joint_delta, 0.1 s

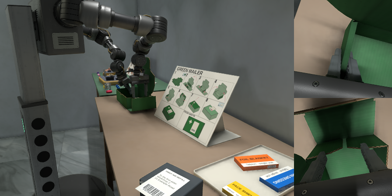R joints 79 22 -109 103 -69 -15 90, 448 -157 864, 0 1 -100, -99 17 0, 68. L joints 77 11 -120 95 -49 -39 -21, 517 75 825, 42 -8 -91, -18 -98 0, 10. Torso joints 828. Base. Camera -247 -1273 1200, 54 80 -26, 83 -56 -2

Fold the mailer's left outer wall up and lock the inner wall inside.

R491498495486507500486501 L499497501493496502502499 T499 B500500500
